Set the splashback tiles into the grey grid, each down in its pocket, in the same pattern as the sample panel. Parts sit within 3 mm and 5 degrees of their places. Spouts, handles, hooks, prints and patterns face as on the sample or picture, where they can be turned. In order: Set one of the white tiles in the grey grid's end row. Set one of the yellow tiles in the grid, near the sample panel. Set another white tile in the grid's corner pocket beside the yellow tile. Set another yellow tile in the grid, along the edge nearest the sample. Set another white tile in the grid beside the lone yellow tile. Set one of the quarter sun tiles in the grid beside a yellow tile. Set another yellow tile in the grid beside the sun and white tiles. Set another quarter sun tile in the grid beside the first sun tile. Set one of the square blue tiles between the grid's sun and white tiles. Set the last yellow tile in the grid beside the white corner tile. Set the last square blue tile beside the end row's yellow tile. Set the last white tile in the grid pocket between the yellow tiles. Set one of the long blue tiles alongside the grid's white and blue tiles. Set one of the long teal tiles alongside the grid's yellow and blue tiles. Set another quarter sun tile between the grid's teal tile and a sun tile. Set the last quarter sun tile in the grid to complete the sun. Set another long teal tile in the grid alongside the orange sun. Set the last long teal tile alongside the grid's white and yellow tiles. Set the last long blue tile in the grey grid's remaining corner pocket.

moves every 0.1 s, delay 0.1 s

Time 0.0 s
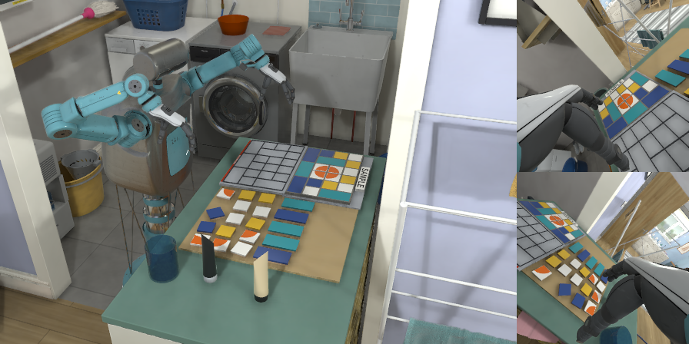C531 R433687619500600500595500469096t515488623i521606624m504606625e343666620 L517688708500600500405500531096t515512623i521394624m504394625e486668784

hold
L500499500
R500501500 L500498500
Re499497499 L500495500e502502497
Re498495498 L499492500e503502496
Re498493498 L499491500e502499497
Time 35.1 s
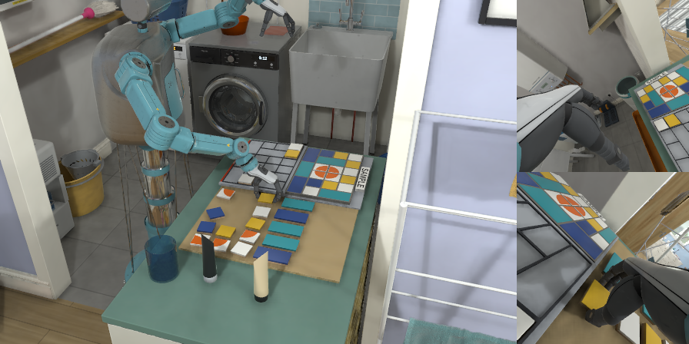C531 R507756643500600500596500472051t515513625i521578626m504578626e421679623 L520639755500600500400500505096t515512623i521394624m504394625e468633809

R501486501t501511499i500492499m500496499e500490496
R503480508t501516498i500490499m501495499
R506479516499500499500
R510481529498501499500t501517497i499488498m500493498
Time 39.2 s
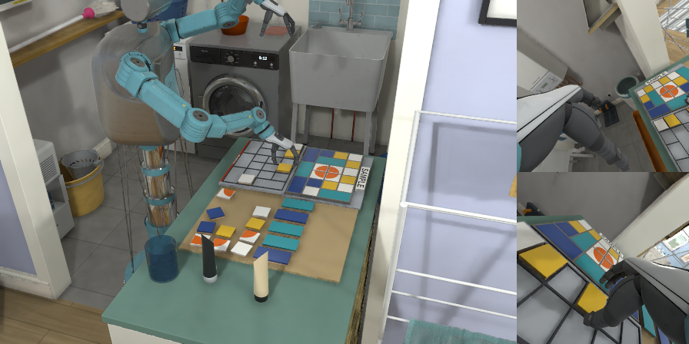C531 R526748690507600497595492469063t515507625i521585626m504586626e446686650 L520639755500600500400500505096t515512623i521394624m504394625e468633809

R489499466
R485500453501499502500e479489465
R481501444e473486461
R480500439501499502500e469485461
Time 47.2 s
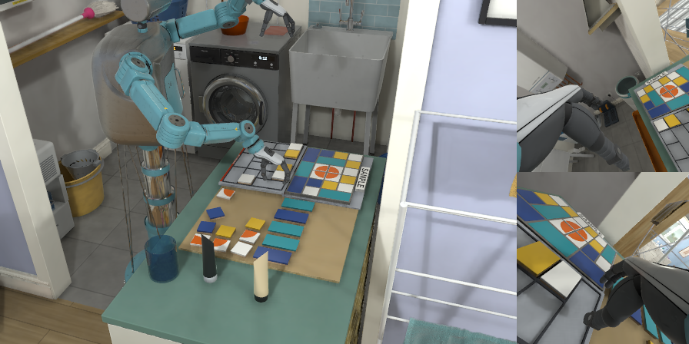C531 R514747656506600498594494466063t515508624i521586626m504586626e429680629 L520639755500600500400500505096t515512623i521394624m504394625e468633809

R481500440
R481500440501502501500
R481501440
R482500440501502501500
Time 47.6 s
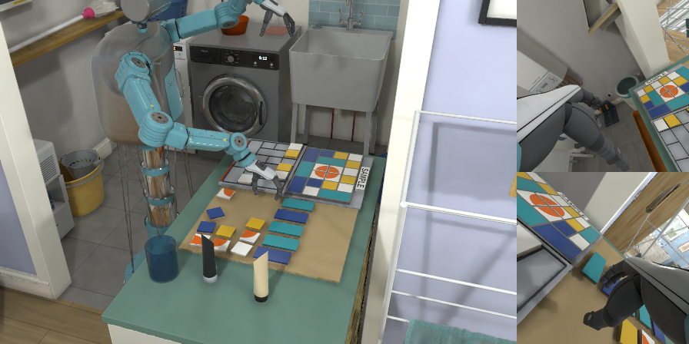C531 R506747634504600498593496464063t515508624i521586626m504586626e417673620 L520639755500600500400500505096t515512623i521394624m504394625e468633809

R481500440500502502500
R481500440500502502500
R482500441500502501500
R483500446501502501500
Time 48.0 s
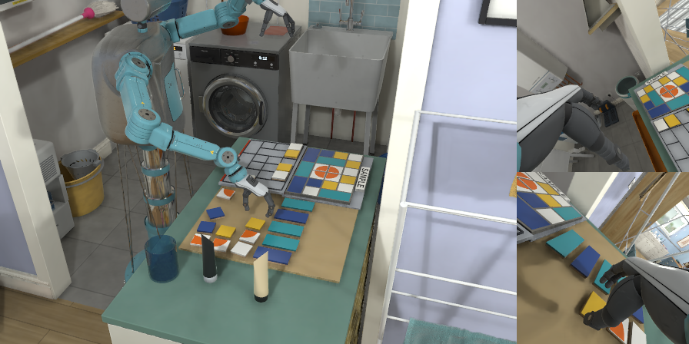C531 R497747606502600499592498461063t515508624i521586626m504586626e409668615 L520639755500600500400500505096t515512623i521394624m504394625e468633809

R486501454500502501500
R489505465500501501500
R493510478500501501500
R497511489
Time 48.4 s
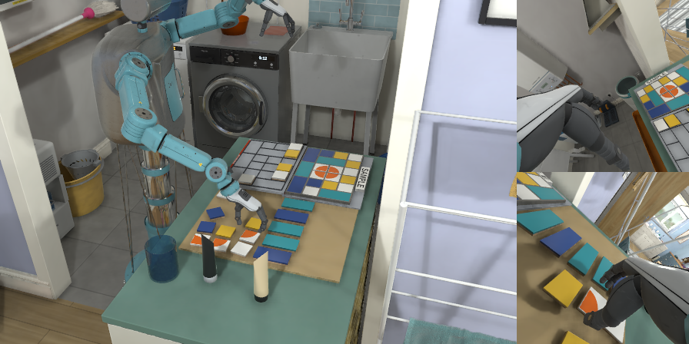C531 R492748590501600500591499459063t515508624i521586626m504586626e406667614 L520638755500600500400500505096t515512623i521394624m504394625e468633809

R499509496
R500506500
R500504501
hold
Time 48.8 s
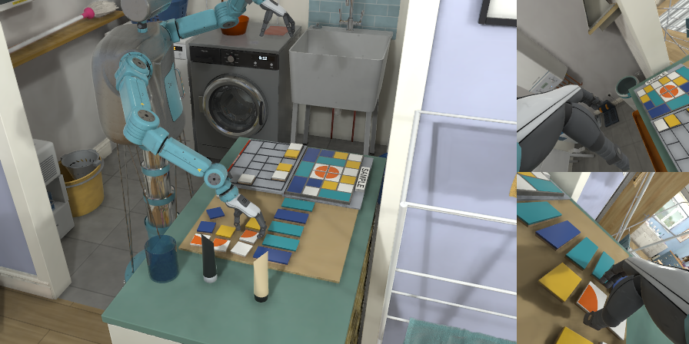C531 R491752587500600500591500459063t515508624i521586626m504586626e408669615 L520639755500600500400500505096t515512623i521394624m504394625e468633809

R500501500
hold
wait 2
R500506500
R500512500
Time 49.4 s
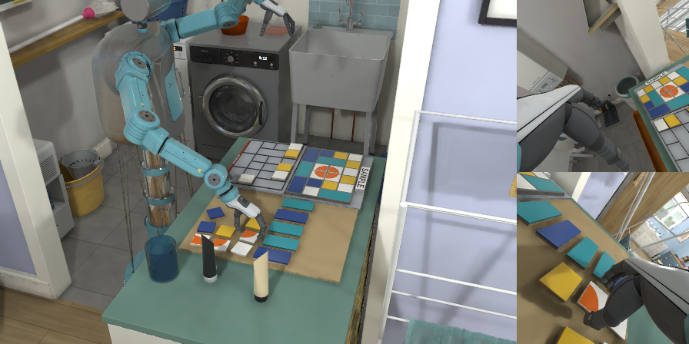C531 R491752587500600500591500459063t515508624i521586626m504586626e408669615 L520638755500600500400500505096t515512623i521394624m504394625e468633809

R500512500e506503503
R501507500
hold
hold
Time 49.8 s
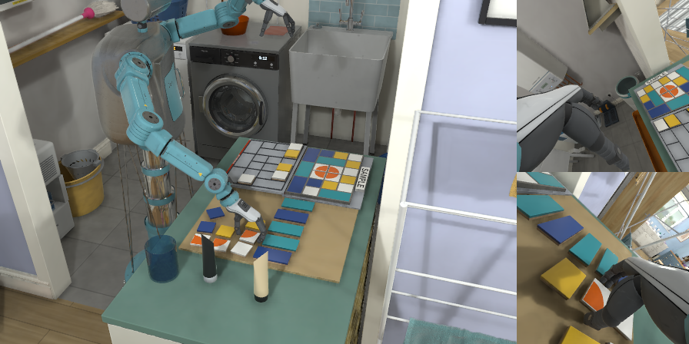C531 R491756587500600500591500459063t515508624i521586626m504586626e410671616 L520639755500600500400500505096t515512623i521394624m504394625e468633809

hold
Rt500506500i500495500m500494500
Rt500512500i500489500m500489500
Rt500502500i500499500m500499500
Rt500505500i500498500m500499500
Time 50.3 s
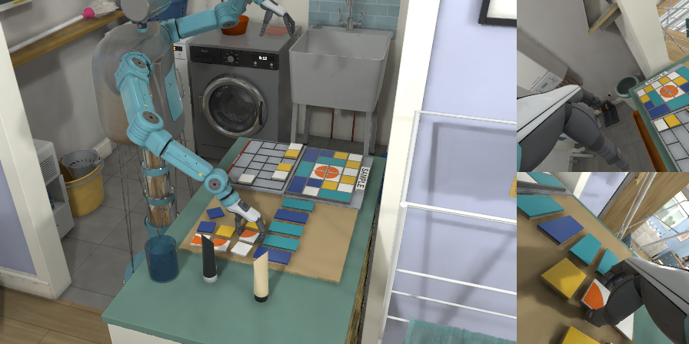C531 R491756587500600500591500459053t515513624i521581626m504581626e410671616 L520639755500600500400500505096t515512623i521394624m504394625e468633809

Rt500511499i500495499m500498499
Rt501517498i500489499m500494499
R500496500
R500489500t501516498i500489499m500493499
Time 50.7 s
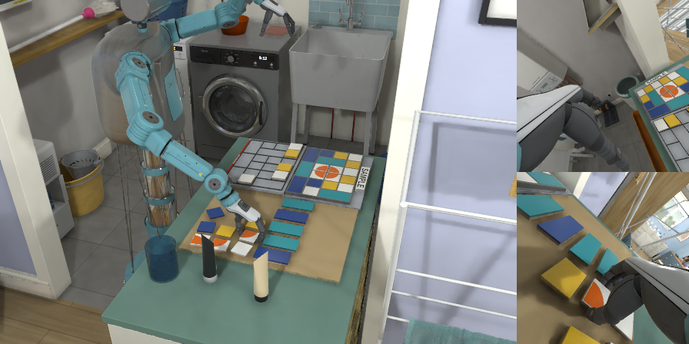C531 R491756587500600500591500459049t515516624i521580625m504580625e410671616 L520639755500600500400500505096t515512623i521394624m504394625e468633809

R501482505
R502480514500499499500
R504481527499499498500t501516497
R506484540498499498500
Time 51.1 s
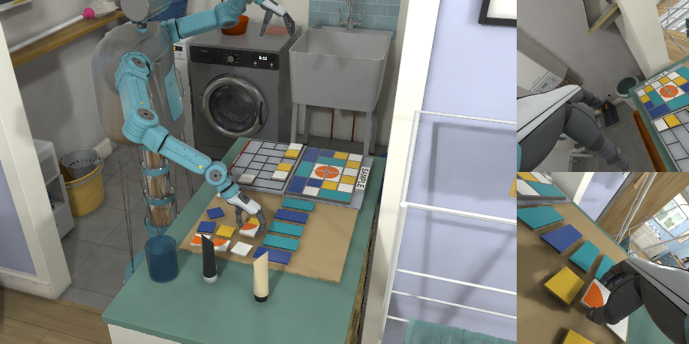C531 R491750590501600500591499459049t515516625i521579626m504580625e407668615 L520639755500600500400500505096t515512623i521394624m504394625e468633809

R508489551498499498500
R509494558499498497500
R510498563499498497500
R511500564499499497500
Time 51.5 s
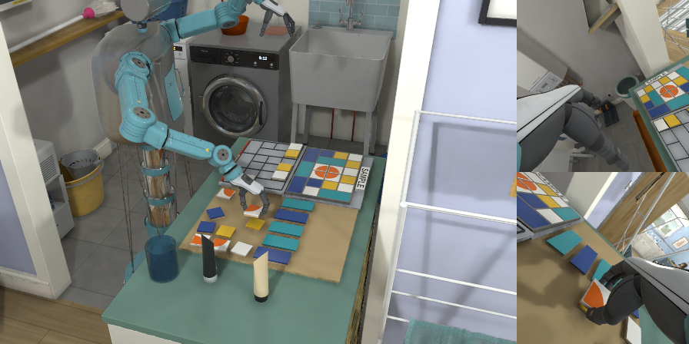C531 R495745612505600497592494461049t515516624i521579626m504580625e405666614 L520639755500600500400500505096t515512623i521394624m504394625e468633809

R511501564499499497500
R510501564498498498500e522515511
R510500564498498498500e526516514
R511499564499498497500e527518517
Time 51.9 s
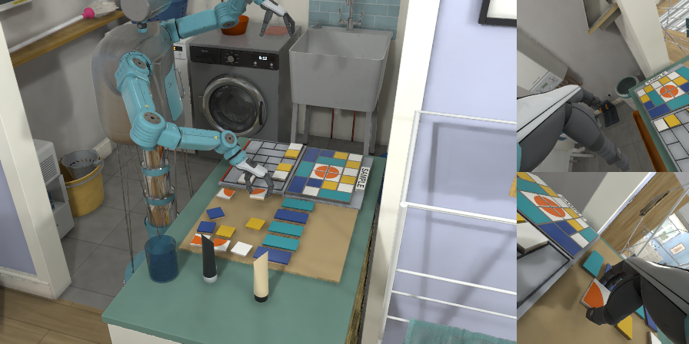C531 R500746635508600495592491463049t515516624i521579626m504580625e412672617 L520639755500600500400500505096t515512623i521394624m504394625e468633809

R510500564499498497500e528521521
R510500564499498498500e530522526
R510500563499499498500e532521530
R510500563499499497500e532521534
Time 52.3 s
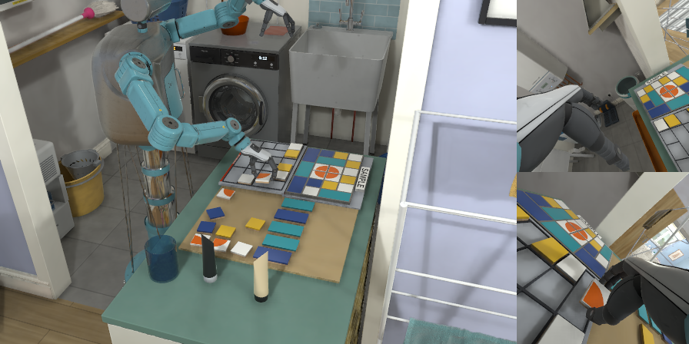C531 R505745665512599493593486466049t515516624i521579626m504580625e424680626 L520638755500600500400500505096t515512623i521394624m504394625e468633809

R509501560498498497500e530519536
R508500554498498497500e526516536
R507499543
R505500530499499498500
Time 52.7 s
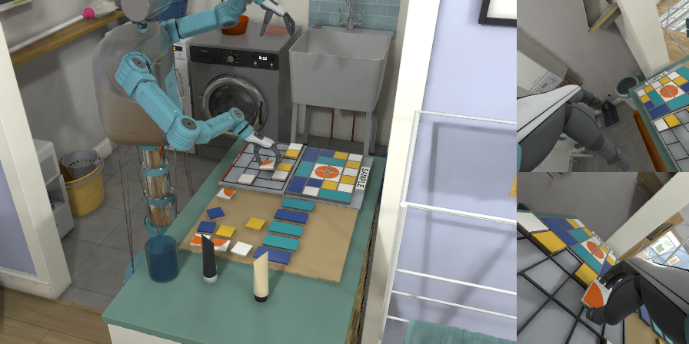C531 R509746686516598491593482468049t515516624i521579626m504580625e436688640 L520638755500600500400500505096t515512623i521394624m504394625e468633809

R503501518
R501503507
R500503501
R499503499
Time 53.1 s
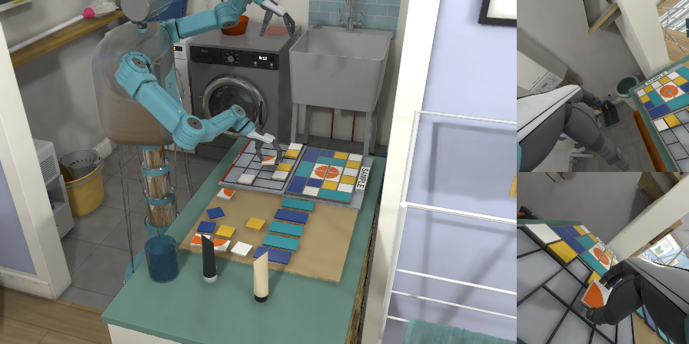C531 R511746695518598490593480469049t515516624i521579626m504580625e440691647 L520639755500600500400500505096t515512623i521394624m504394625e468633809

R500502500
R500501500
hold
hold
R501505499
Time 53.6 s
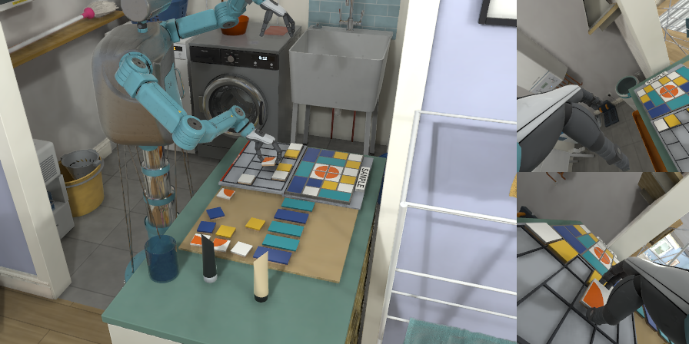C531 R511747695518598490593480469049t515516624i521579626m504580625e440691647 L520639755500600500400500505096t515512623i521394624m504394625e468633809

R501509499500500501500
R501510501
R500507502
R499504501502499499500
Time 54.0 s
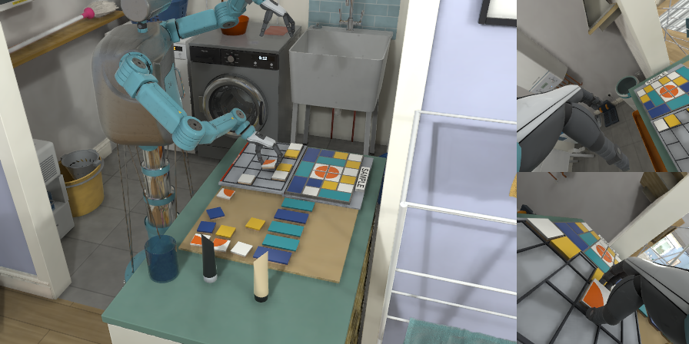C531 R511750695517598490593481469049t515516624i521579626m504580625e440692647 L520639755500600500400500505096t515512623i521394624m504394625e468633809

R498502501504499498500
hold
R499500500502500500500
R500500500
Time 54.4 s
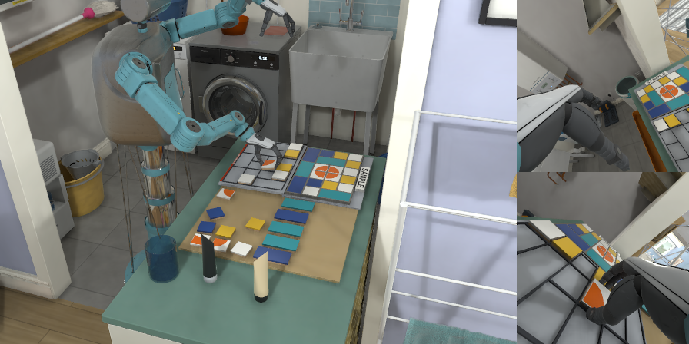C531 R511751696519598494593480469049t515516624i521579626m504580625e438693647 L520638755500600500400500505096t515512623i521394624m504394625e468633809

hold
hold
R500500500t501511498i499492499m500496499
Rt500503500i500498500m500499500
R501500500500500501500t500499500i500501500m500501500
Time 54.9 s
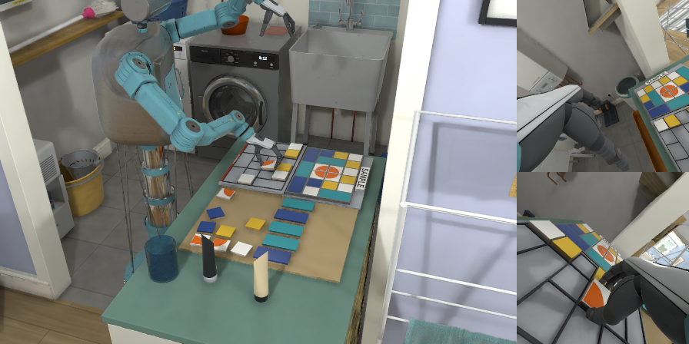C531 R511751696518598495593481469049t515515624i521579626m504580625e438693646 L520639755500600500400500505096t515512623i521394624m504394625e468633809

Rt500499500i500502500m500502500
R500499500500500501500t500499500i500502500m500502500
R500497500t500498500i500503500m500503500
R500491500t500494500i500505500m500505500
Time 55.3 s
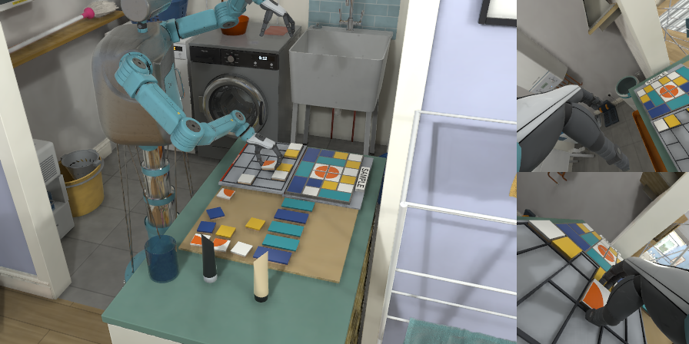C531 R511751696517598495593482469053t515513624i521581626m504581626e438693646 L520639755500600500400500505096t515512623i521394624m504394625e468633809

R500487498m500504500
R499490490500501501500e499490490
R497496478501501502500
R495499463501501503500
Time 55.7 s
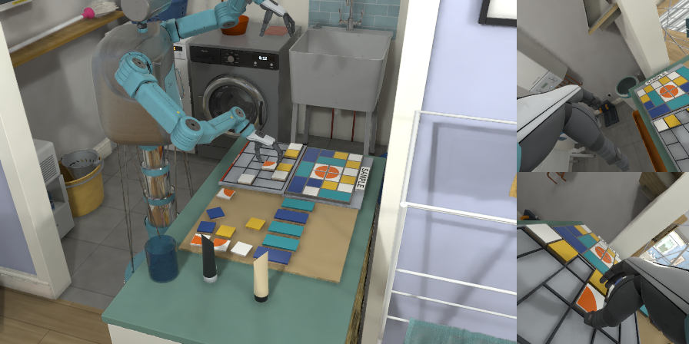C531 R511747694517598495593483468063t515508624i521586626m504586626e438691644 L520638755500600500400500505096t515512623i521394624m504394625e468633809

R493500449501502503500
R491500438501502503500
R490500432501502503500e470477463
R490500429501502504500e470474466
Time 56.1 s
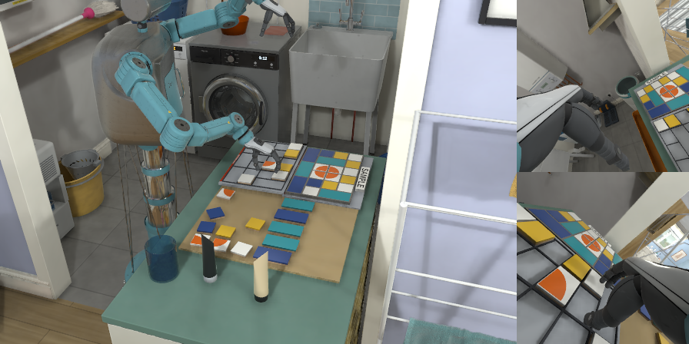C531 R507747675512599496593487466063t515508624i521586626m504586626e430685632 L520639755500600500400500505096t515512623i521394624m504394625e468633809

R490500429501502504500e469475471
R490500429501502503500e470476476
R490500429501502503500
R490500429501502503500
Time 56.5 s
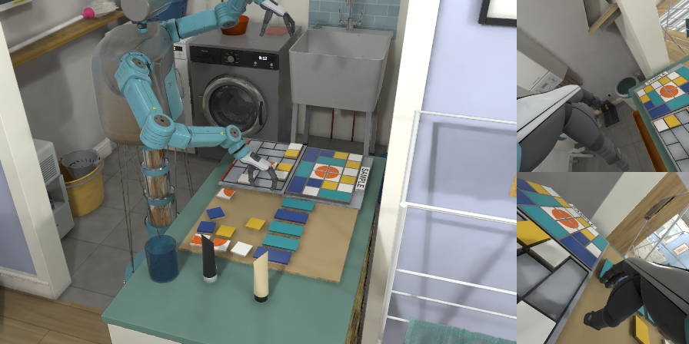C531 R502747646508600497593492463063t515508624i521586626m504586626e417675620 L520638755500600500400500505096t515512623i521394624m504394625e468633809

R491500430501502503500
R491500436501502503500
R492500445501502503500
R494505460501502503500
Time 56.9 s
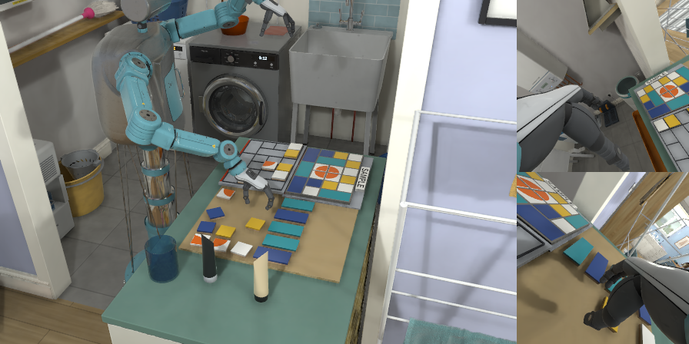C531 R498747620504600499592496461063t515508624i521586626m504586626e409669615 L520639755500600500400500505096t515512623i521394624m504394625e468633809

R497509473
R499511487
R499509496
R500506500
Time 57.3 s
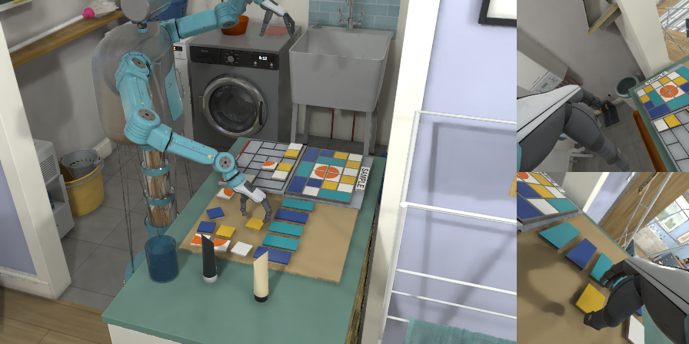C531 R496750605500600500591500459063t515508624i521586626m504586626e408669615 L520639755500600500400500505096t515512623i521394624m504394625e468633809

R500504500
hold
hold
hold
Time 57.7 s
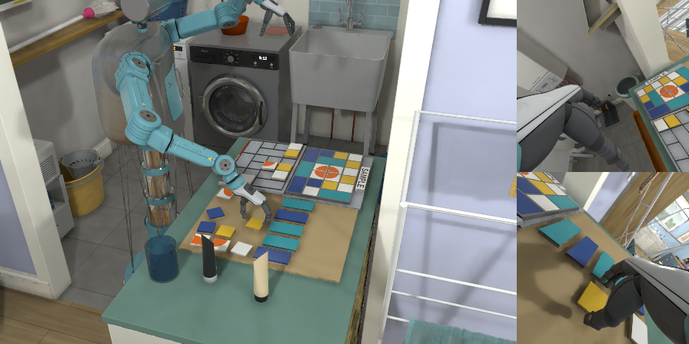C531 R496752604500600500591500459063t515508624i521586626m504586626e409670616 L520639755500600500400500505096t515512623i521394624m504394625e468633809

R500506500
R500512500
R500512501
R500507500
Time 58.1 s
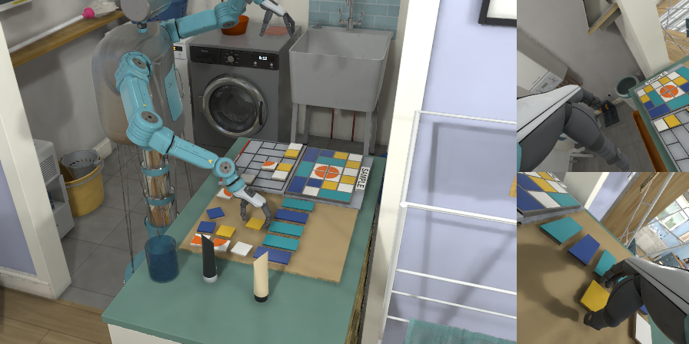C531 R496755605500600500591500459063t515508624i521586626m504586626e410671616 L520638755500600500400500505096t515512623i521394624m504394625e468633809

R500503500
R500501500
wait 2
Rt500507500i500495500m500494500
Rt500512500i500489500m500489500
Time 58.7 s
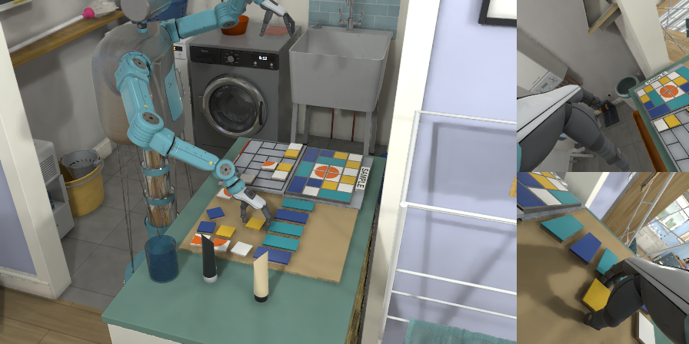C531 R496756605500600500591500459063t515508624i521586626m504586626e410672617 L520639755500600500400500505096t515512623i521394624m504394625e468633809

Ri500489500m500489500
Rt500504500i500498500m500499500
Rt501510499i500497499m500500499
Rt501516498i499494499m500498499
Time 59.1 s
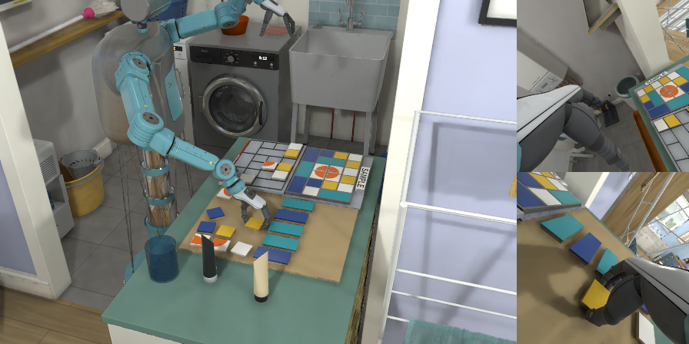C531 R496756605500600500591500459050t515513625i521578626m504578626e410672617 L520639755500600500400500505096t515512623i521394624m504394625e468633809

R500496500i499492499m500496499
R500489500t501516498i500489499m500492499
R501482505m500492498
R501480515499499499500t501516497
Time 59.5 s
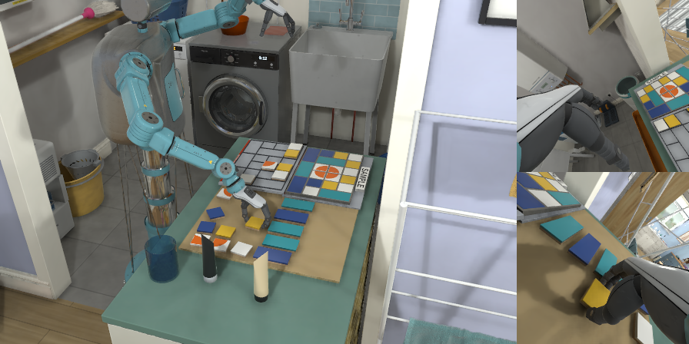C531 R496754605500600500591500459049t515516624i521580625m504580626e410671616 L520639755500600500400500505096t515512623i521394624m504394625e468633809

R503481530499499498500
R505484544498498497500
R507489557498498497500e506501502
R507495567498498496500
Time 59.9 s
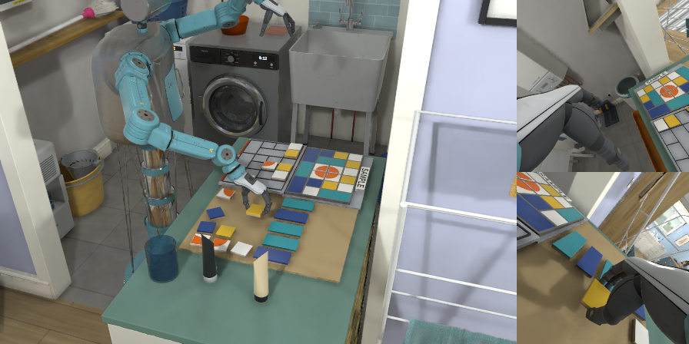C531 R497747616503600498592496461048t515516624i521579625m504579625e408669615 L520638755500600500400500505096t515512623i521394624m504394625e468633809

R508498571497498496500
R508500572497497496500
R508500571498497496500
R508500571498498496500e530523524
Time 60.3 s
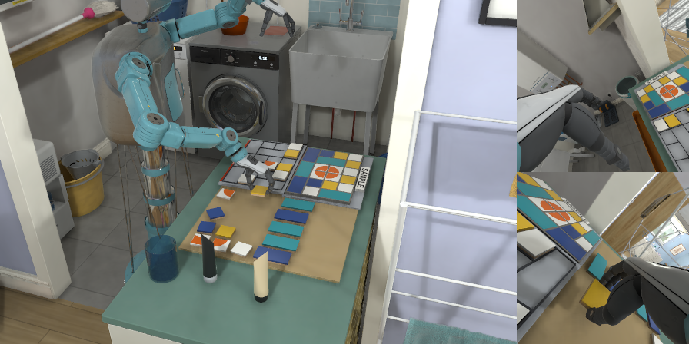C531 R500745640508600494593491463048t515516624i521579625m504579625e415675619 L520639755500600500400500505096t515512623i521394624m504394625e468633809

R507501568498498497500e532522528
R507500562498497497500e529520529
R505500548498498497500e522516525
R504500534499499497500
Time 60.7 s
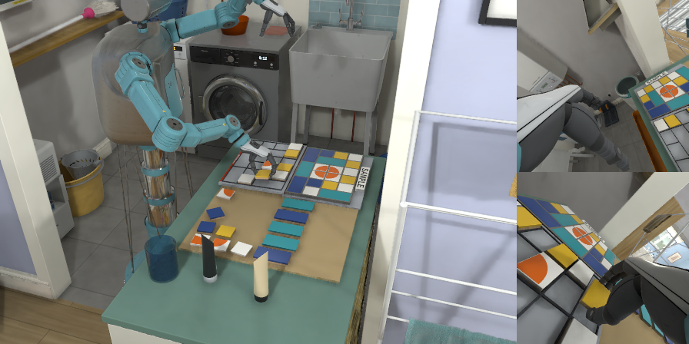C531 R505746672514599491593484467048t515515624i521579625m504579625e428684630 L520639755500600500400500505096t515512623i521394624m504394625e468633809

R502501519
R501504508
R500505501500499500500
R500504500
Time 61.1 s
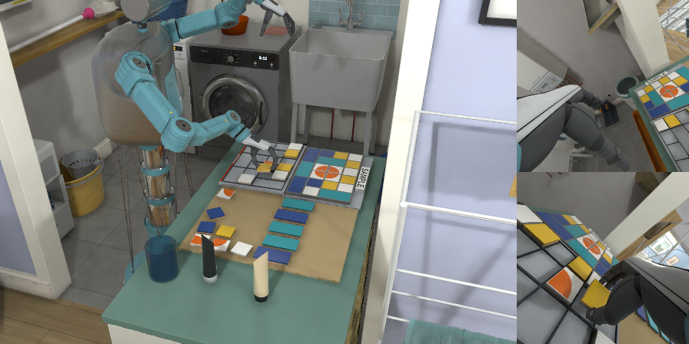C531 R506746681517598490593481468048t515515624i521579625m504579625e432688636 L520639755500600500400500505096t515512623i521394624m504394625e468633809

R500502500
R500501500
hold
hold
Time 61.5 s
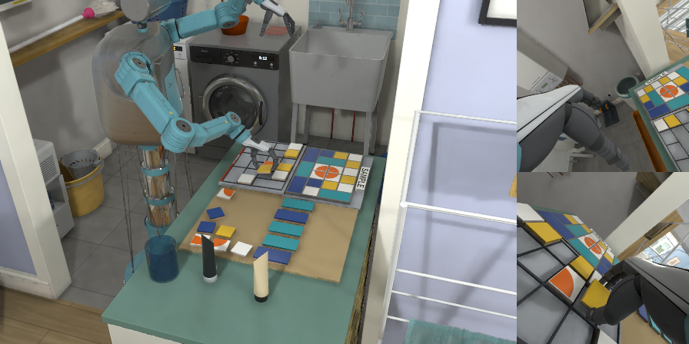C531 R506747681517598491593481469048t515515624i521579625m504579625e432688636 L520639755500600500400500505096t515512623i521394624m504394625e468633809

R500504500
R500508500t500517497m501494499
R500509500
R500507501
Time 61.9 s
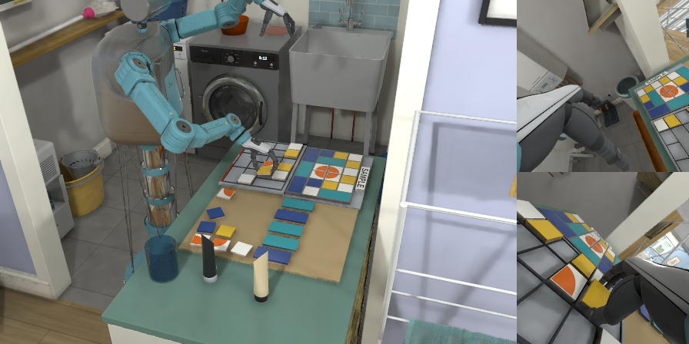C531 R506749681517598491593481469049t515516624i522579625m504579625e432689636 L520639755500600500400500505096t515512623i521394624m504394625e468633809

R499504501503500500500
R498503501504499499500
R498501500503500499500
hold
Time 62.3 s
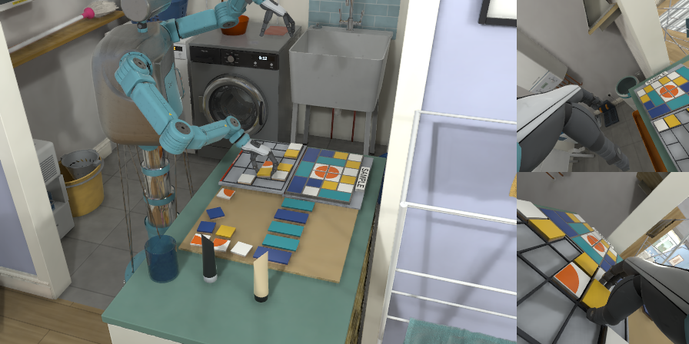C531 R506751682518598494593481469049t514516624i522579625m505579625e431690636 L520639755500600500400500505096t515512623i521394624m504394625e468633809

R500500500501500500500
hold
hold
hold
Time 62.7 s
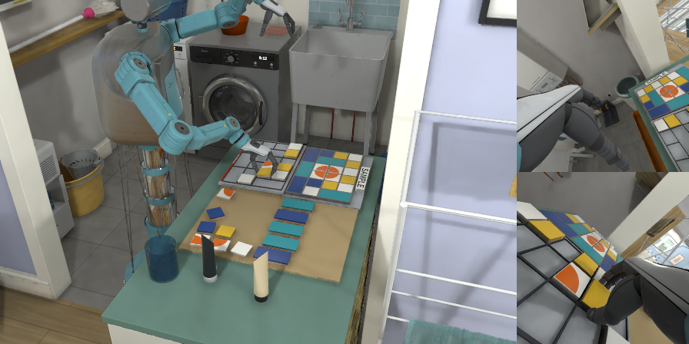C531 R506751682518598495593482469049t514516624i522579625m505579625e430690636 L520639755500600500400500505096t515512623i521394624m504394625e468633809

Rt501512498i499493499m500496499
R501500500t500503500i500498500m500499500
R501500500500500501500t500499500i500501500m500501500
Rt500499500i500501500m500501500
R500499500500500501500t500499500i500502500m500502500
